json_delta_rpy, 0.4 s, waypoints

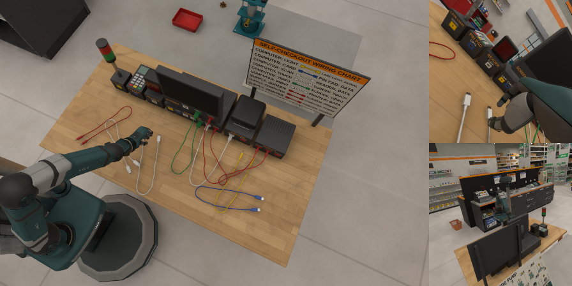R 151 538 919, 13 19 -97, 5 98 20, 15, tips 15 25 125, 15 68 125, 6 43 74. Base. Camera 633 268 2088, -15 31 -94, 90 44 0

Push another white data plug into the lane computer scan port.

{"arm": {"position": {"x": 9.0, "y": -3.1, "z": -3.5}, "rotation": {"roll": 5.1, "pitch": 12.3, "yaw": -11.8}, "index": {"index_x": -0.3, "index_y": 0.3, "index_z": 0.0}, "middle": {"middle_x": -0.1, "middle_y": 0.0, "middle_z": 0.1}}, "base": {"forward": -0.2, "left": 0.0, "turn_left": 0.0}}
